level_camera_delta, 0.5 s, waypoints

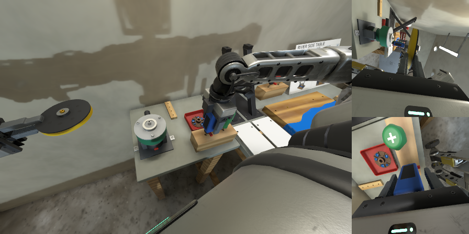R 132 342 281, 0 100 0, 30 0 -96, 71. L -353 238 193, 90 0 43, 0 -100 0, 13. Base. Head -30 48. Camera 498, 0 74 67, 100 0 0

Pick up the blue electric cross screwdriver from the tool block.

R500500500500500500442 L500500500500500500487 B500500500
